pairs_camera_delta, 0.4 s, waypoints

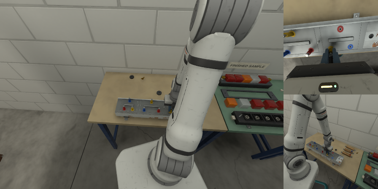R 185 94 760, 0 62 78, 100 6 -5, 11. Base. Head -15 52. Camera 747, 0 -62 -78

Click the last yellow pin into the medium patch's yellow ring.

position x=+0 y=+9 z=+11 rotation rx=+0.0 ry=+0.1 rz=+0.0 grip=-11 | base forward=+0 left=+0 turn_left=+0.0 | head pan=+0.1 tilt=+0.0
